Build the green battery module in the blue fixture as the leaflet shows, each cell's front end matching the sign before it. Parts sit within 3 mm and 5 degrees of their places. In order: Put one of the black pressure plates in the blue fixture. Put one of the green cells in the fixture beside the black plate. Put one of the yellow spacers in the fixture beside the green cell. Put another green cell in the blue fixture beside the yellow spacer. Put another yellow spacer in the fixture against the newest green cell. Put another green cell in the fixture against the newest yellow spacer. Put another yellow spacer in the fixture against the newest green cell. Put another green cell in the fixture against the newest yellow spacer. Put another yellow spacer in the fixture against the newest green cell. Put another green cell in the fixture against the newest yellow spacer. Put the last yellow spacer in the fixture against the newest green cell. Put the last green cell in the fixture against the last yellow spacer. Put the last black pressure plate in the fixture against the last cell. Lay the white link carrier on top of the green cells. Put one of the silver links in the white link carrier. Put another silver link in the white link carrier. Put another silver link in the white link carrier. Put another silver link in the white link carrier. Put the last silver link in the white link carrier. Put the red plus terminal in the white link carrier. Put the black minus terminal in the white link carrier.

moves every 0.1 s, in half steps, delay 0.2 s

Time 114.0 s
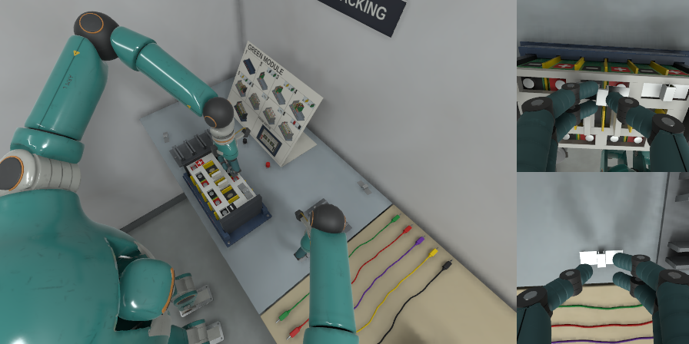C558 R533679294501600499582500558021t500480645i512518646m488518646e514609223 L471659351500600500559500419007t500512644i512487646m488487646e410569379

hold
R500502500t500498500i500502500m500502500 L502502501499498502500
R500506500 L503504503499494502500
R501522496501502498500 L503506503
R501538490 L500508500
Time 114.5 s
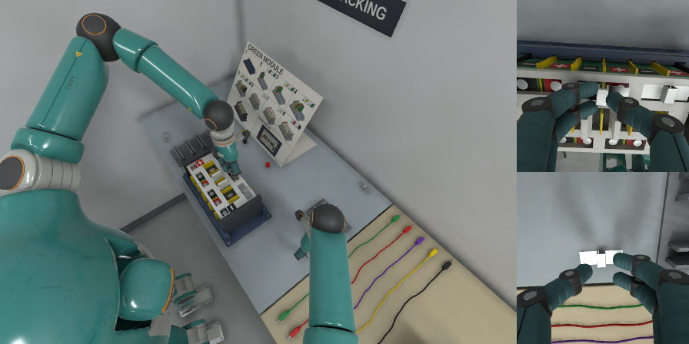C558 R533681294501600499582499558023t500479646i512520646m488519646e514609223 L471660352499600499561500421007t500512644i512487646m488487646e410569379

R499540492502502501500 L498508499
R500530497 L497508497e505498497
R500516500 L498508499e505496497
L500506500
hold
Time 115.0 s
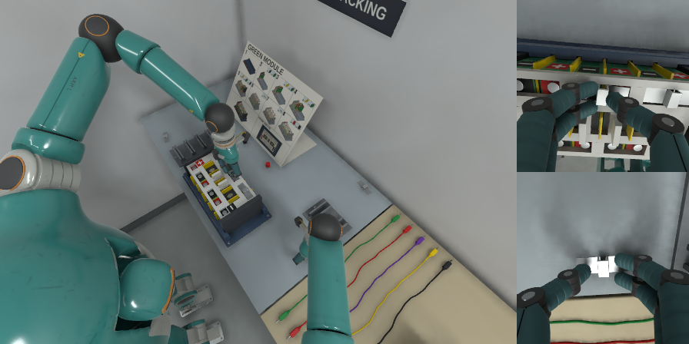C558 R533688292501600500582499557024t500479645i512520646m488520646e514613222 L471662351499600499561500421007t500512645i512488646m488487646e411569379

Lt500493498i500504499
Lt500492497i500505499m500505498
Lt500491496m500506498
hold
Rm500500501
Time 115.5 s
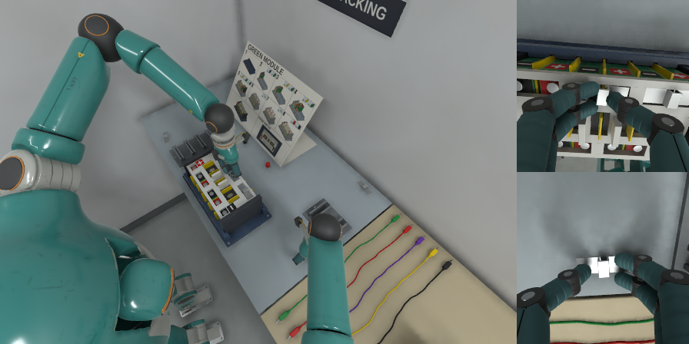C558 R533688292501600500582499557024t500479645i512520646m488520646e514614222 L471662351499600499561500421007t500512645i512488646m488488646e411569379

Rt500500501
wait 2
Rm500501500 L497502500500498500500
hold
L497502500499498502500
L500504500t500495498i500504499m500504499
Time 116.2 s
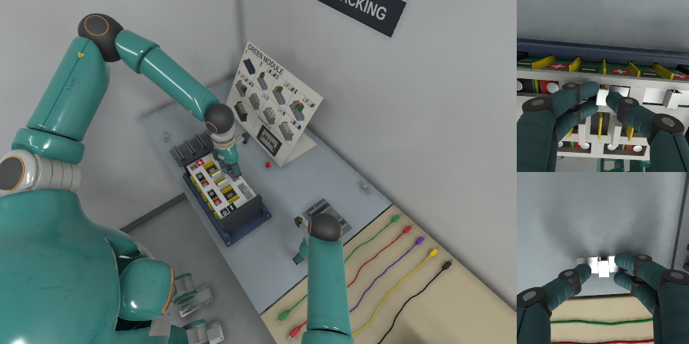C558 R533688292501600500582499557024t500479646i512520646m488519647e514613222 L470662351499600500562500421007t500512644i512488646m488488646e411569379

Rm500501500
L500506500
Lt500493497i500505498m500506498
Rt500499500 Lt500492497i500506498
Lm500507498
hold
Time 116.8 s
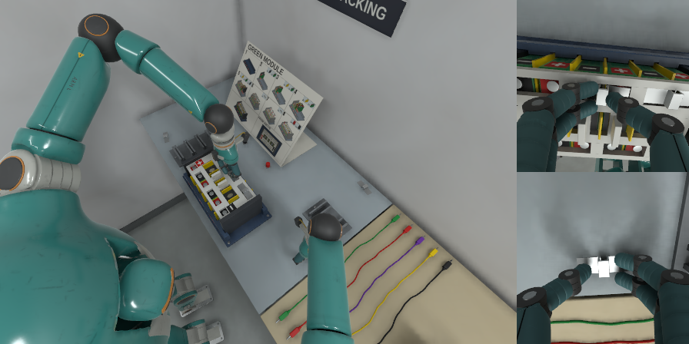C558 R533688292501600500582499557024t500479646i512520646m488520647e514613222 L470662351499600499562500422007t500512644i512488646m488487646e411569379

hold
L503504500500502500500
Rm500499500 L503502500
L503502500500500500500
L501502498500498500500
L500502497500500500500
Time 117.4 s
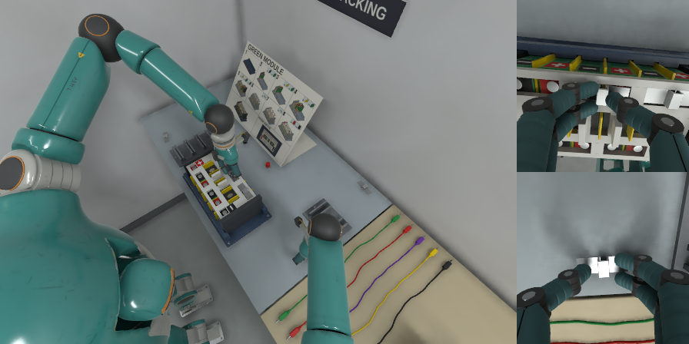C558 R533688292501600500582499557024t500479645i512520646m488520646e514614222 L470662351499600499562500422007t500512645i512488646m488488646e411569379

L498502499500504500500
L499502502
Rm500501500 L500502503500504500500t500493497i500505498m500505498
L500502503500502500500t500494498
L502504501500498500500t500493497
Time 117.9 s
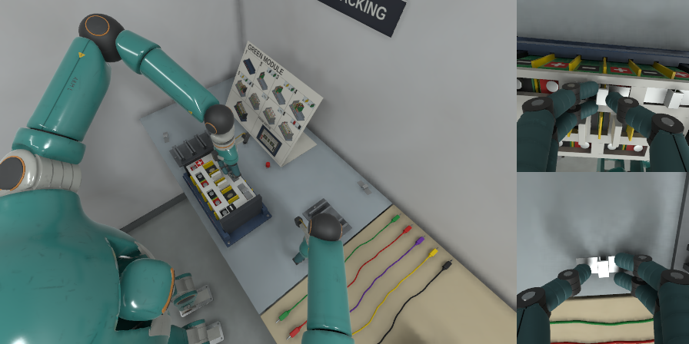C558 R533688292501600500582499557024t500479645i512520646m488519646e514613222 L470662351499600500561500421007t500512645i512488646m488488646e411569379

Lt500494498m500504499
Lt500493497m500505498
Lt500492497i500506498
Lt500491496m500506498
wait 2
L504504498
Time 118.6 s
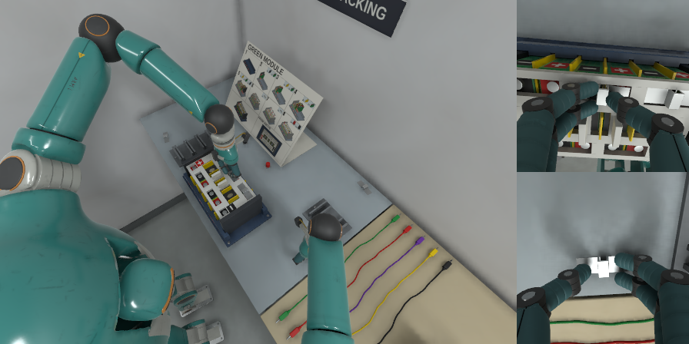C558 R533688292501600500582499557024t500479645i512520646m488520646e514613222 L470662351499600500561500421007t500512645i512488646m488488646e411569379

L507502498
hold
hold
hold
L500502500
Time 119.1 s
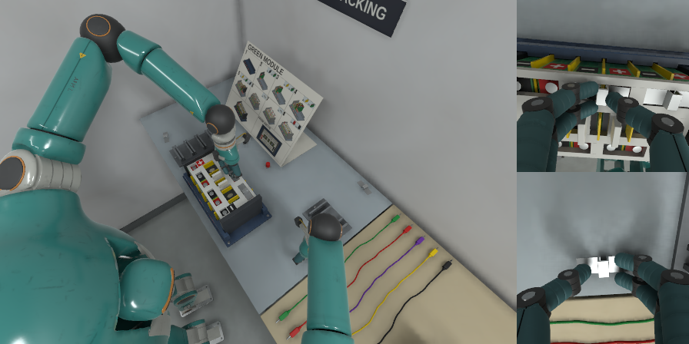C558 R533688292501600500582499557024t500479645i512520646m488520646e514614222 L471662351499600500561501421007t500511644i512488646m488488646e412569379

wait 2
R500500503501498498500t500505500i500496500m500495500 L500500500t500496498i500503499m500503499
R500498503 Lt500501500i500501500m500501500
R500498503500498500500t500505500i500496500 Lt500502500i500498500m500498500
Rt500505500i500496500m500495500 Lt500502500i500497500m500497500
Rt500505500i500496500m500495500 L501500498t500503500i500495500m500495500
